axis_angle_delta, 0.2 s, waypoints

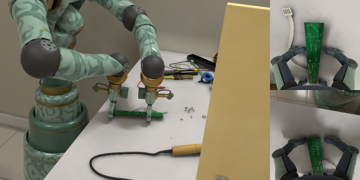R 296 -165 -1, -9 -2 -100, -21 98 0, 31, tips 0 -22 85, 0 20 84. L 409 -141 -2, 0 0 -100, 21 -98 0, 31, tips 0 22 84, 0 -20 84. Camera 591 -924 528, -25 84 -48, 95 30 4

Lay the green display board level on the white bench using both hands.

right position: 0.0 0.0 0.2; gripper: 3.9; thumb: 0.0 -0.3 0.0; index: 0.0 0.5 0.1
left position: 0.0 0.0 0.2; gripper: 3.9; thumb: 0.0 0.4 0.0; index: 0.0 -0.5 0.0
